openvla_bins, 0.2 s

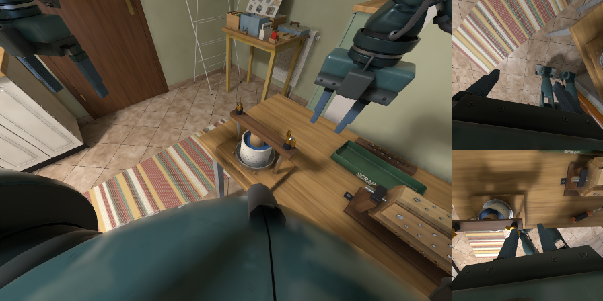R 215 -62 319, 0 63 78, 78 49 -39, 40. L -328 -138 332, 0 62 79, 98 15 -12, 110. Base. Camera 477, 0 -62 -79

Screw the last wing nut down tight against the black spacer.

160 126 113 128 128 128 92 128 128 128 128 128 128 255 128 128 128
